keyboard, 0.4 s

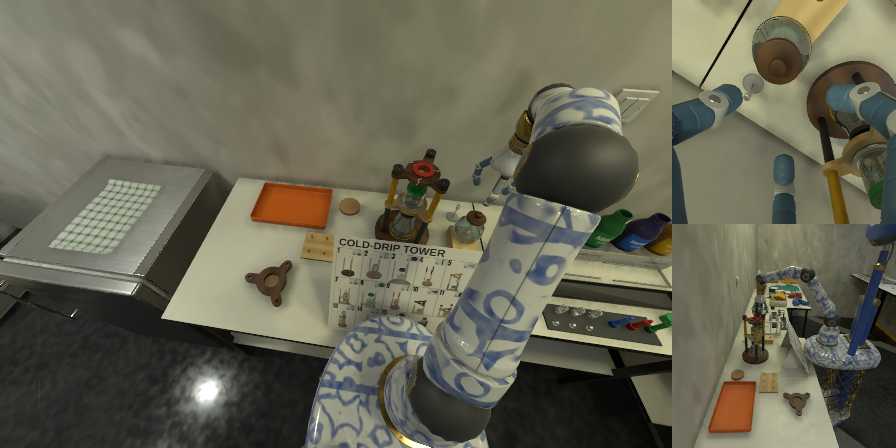R 427 503 490, 3 100 5, -100 3 0, 68, tips 0 -42 147, 37 21 146, -37 22 147. Base. Head 8 53. Camera 774, 0 80 60, 100 0 0

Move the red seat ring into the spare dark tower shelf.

> a64 r66 w15 k1 thumb 0 -4 1 index 5 2 1 middle -4 2 1
